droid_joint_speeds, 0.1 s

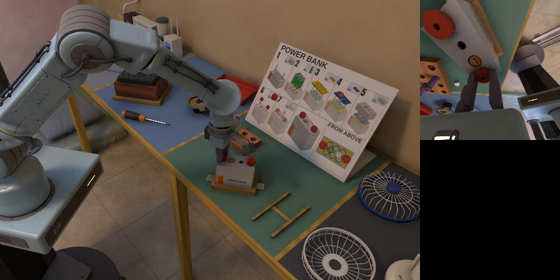R joints -6 41 22 93 -34 58 -143, 576 193 102, 0 0 -100, -29 -96 0, 22. Torso joints 500. Base. Camera 706 -486 725, -18 76 -63, 97 23 0

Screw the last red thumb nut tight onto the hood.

[-0.01, 0.00, -0.01, 0.00, 0.01, 0.00, 0.03, 0.80, 0.000, 0.000, 0.000, 0.00]
